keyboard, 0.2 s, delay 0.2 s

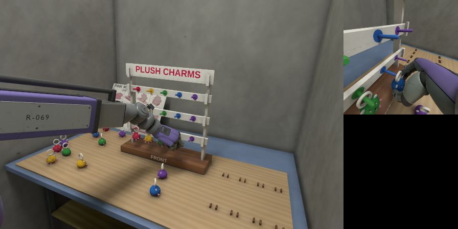R 21 396 820, 13 85 51, 97 0 -26, 31, tips 14 23 122, 24 69 123, 6 69 122, -8 28 65, -17 31 57. Base. Camera 515, 1 30 95, 100 -4 0

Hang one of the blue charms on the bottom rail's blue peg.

> d4 f4 w10 x14
